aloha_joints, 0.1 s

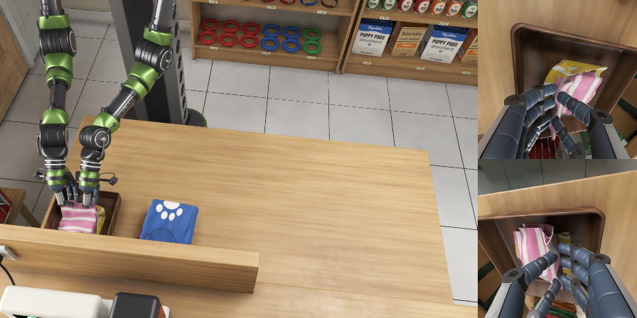R joints -16 26 57 -8 -30 -159, 711 -27 59, 21 17 -96, -97 -5 -22, 0, tips 0 -8 144, 12 9 146, -12 9 146. L joints -19 24 61 -28 -33 -135, 707 36 62, 28 -12 -95, 96 14 26, 0, tips 0 8 144, 12 -9 146, -12 -8 146. Torso joints 694. Base. Camera 1303 588 1356, -55 -6 -83, -17 99 4
[-0.324, 0.413, 1.065, -0.486, -0.582, -2.356, 0.00, 0.000, 0.008, 0.144, 0.012, -0.009, 0.146, -0.012, -0.008, 0.146, -0.287, 0.456, 1.000, -0.133, -0.524, -2.781, 0.00, 0.000, -0.008, 0.144, 0.012, 0.009, 0.146, -0.012, 0.009, 0.146, 0.694, 0.000, 0.000, 0.000]

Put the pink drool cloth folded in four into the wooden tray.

[-0.300, 0.485, 0.982, -0.322, -0.657, -2.499, 0.00, 0.000, 0.002, 0.141, 0.012, -0.004, 0.144, -0.012, -0.003, 0.144, -0.280, 0.523, 0.920, -0.084, -0.604, -2.815, 0.00, 0.000, -0.001, 0.141, 0.012, 0.002, 0.143, -0.012, 0.002, 0.143, 0.694, 0.000, 0.000, 0.000]
